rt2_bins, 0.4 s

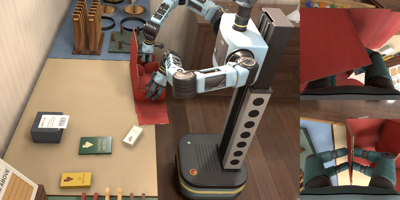R 473 -200 864, 14 -12 -98, -12 98 -14, 3, tips 19 -11 107, 19 9 105, -19 9 106, -19 -9 106. L 447 106 856, 44 34 -83, -21 94 27, 0, tips 18 9 129, 19 -5 127, -19 -1 124, -19 11 130. Base. Camera 518 1216 1803, -5 -75 -66, -100 2 5

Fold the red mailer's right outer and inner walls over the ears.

0 128 128 128 128 128 128 250 128 132 128 128 129 128 128 129 128 128 127 128 128 128 128 128 128 128 255 128 128 128 128 128 128 128 128 128 128 128 128 128 128 128
